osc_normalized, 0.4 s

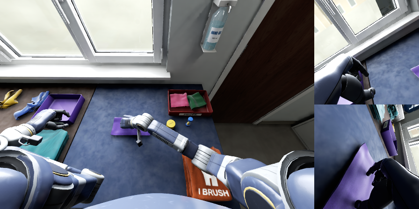R 421 177 22, 44 3 -90, 0 100 3, 44, tips 15 7 124, 15 87 125, 6 44 74, -10 40 66, -21 39 59. L 361 443 197, 34 -15 -93, -94 0 -34, 17, tips 15 -24 124, 15 -70 125, 6 -43 74, -10 -41 66, -22 -40 59. Base. Head 0 54. Camera 105 2 689, 58 0 -81, 0 -100 0

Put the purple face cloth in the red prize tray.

[-0.001, -0.001, -0.012, -0.002, 0.007, 0.000, 0.11, -0.001, 0.019, 0.000, 0.000, -0.016, 0.000, 0.000, 0.000, 0.000, 0.000, 0.000, 0.000, 0.000, 0.000, 0.000, 0.000, 0.000, 0.000, 0.000, 0.000, 0.000, 0.65, 0.000, 0.000, 0.000, 0.000, 0.000, 0.000, 0.000, 0.000, 0.000, 0.000, 0.000, 0.000, 0.000, 0.000, 0.000, 0.000, 0.000, 0.000, 0.000, 0.000]
